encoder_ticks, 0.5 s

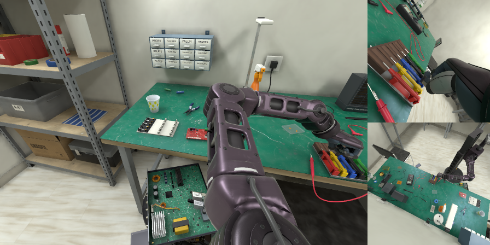R joints 99 52 93 91 -132 -34 31, -103 -629 59, -32 9 -94, -87 -42 25, 0, tips 29 54 86, 18 36 54, 5 34 54, -8 32 50, -18 31 46. Torso joints 454. Base. Head -54 36. Camera 81 -59 446, 49 -66 -57, -81 -59 -1
3177,2639,3107,3088,542,1663,2397,0,29,54,86,18,36,54,5,34,54,-8,32,50,-18,31,46,454,0,0,2048,1437,2455

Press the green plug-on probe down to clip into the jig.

3224,2731,3032,2997,555,1636,2351,0,29,55,86,18,35,54,5,34,54,-8,32,50,-18,31,46,454,0,0,2048,1437,2455
